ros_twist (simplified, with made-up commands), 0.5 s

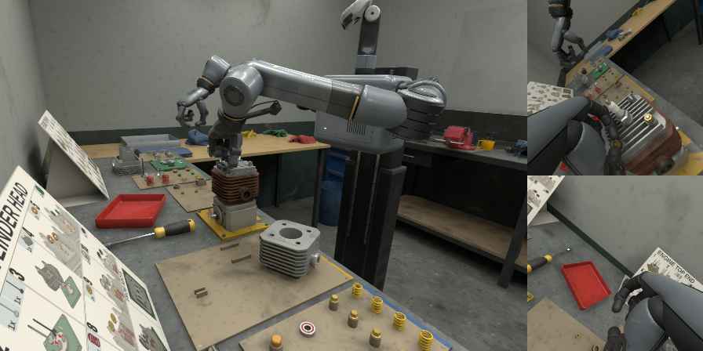R 529 -327 236, 0 0 -100, 100 -10 0, 9, tips 17 28 107, 26 64 109, 6 43 74, -13 40 67. L 582 -20 179, 0 0 -100, 18 98 0, 0, tips 18 -35 108, 25 -59 109, 6 -44 75, -13 -41 67. Base. Camera 977 584 379, -62 -73 -29, -77 64 4

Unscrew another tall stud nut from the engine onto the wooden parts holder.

right_twist: {linear: {x: 0.000, y: 0.000, z: 0.000}, angular: {x: 0.00, y: 0.00, z: 0.00}}
right_gripper: {position: 0.009}
right_thumb: {thumb_x: 0.000, thumb_y: 0.000, thumb_z: 0.000}
right_index: {index_x: 0.000, index_y: 0.000, index_z: 0.000}
right_middle: {middle_x: 0.000, middle_y: 0.000, middle_z: 0.000}
right_ring: {ring_x: 0.000, ring_y: 0.000, ring_z: 0.000}
left_twist: {linear: {x: 0.002, y: 0.004, z: 0.001}, angular: {x: 0.01, y: 0.00, z: 0.78}}
left_gripper: {position: 0.000}
left_thumb: {thumb_x: 0.002, thumb_y: -0.014, thumb_z: -0.009}
left_index: {index_x: -0.002, index_y: 0.016, index_z: -0.009}
left_middle: {middle_x: 0.000, middle_y: 0.000, middle_z: -0.005}
left_ring: {ring_x: 0.000, ring_y: 0.000, ring_z: -0.006}
cmd_vel: {linear: {x: 0.000, y: 0.000}, angular: {z: 0.000}}
